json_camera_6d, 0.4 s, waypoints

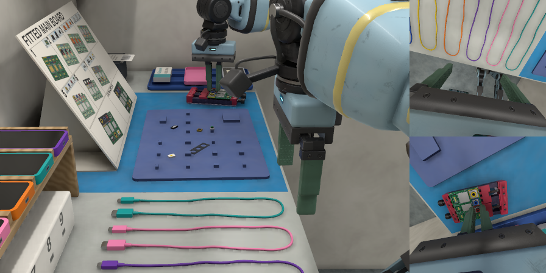R 25 -138 1239, 1 91 42, -99 -6 16, 12. L 114 52 573, 0 91 41, -4 -41 91, 110. Base. Camera 426, 0 -91 -41
{"right": {"position": [0.025, -0.138, 1.239], "rotation": [-0.170, 0.410, -0.896, -0.985, -0.062, 0.158], "gripper": 0.012}, "left": {"position": [0.114, 0.052, 0.573], "rotation": [-0.999, 0.016, -0.034, -0.037, -0.413, 0.910], "gripper": 0.110}, "base": [0.000, 0.000, 0.000]}

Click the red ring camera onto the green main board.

{"right": {"position": [0.025, -0.137, 1.240], "rotation": [-0.170, 0.410, -0.896, -0.985, -0.062, 0.159], "gripper": 0.010}, "left": {"position": [0.114, 0.052, 0.573], "rotation": [-0.999, 0.016, -0.034, -0.037, -0.413, 0.910], "gripper": 0.110}, "base": [0.000, 0.000, 0.000]}
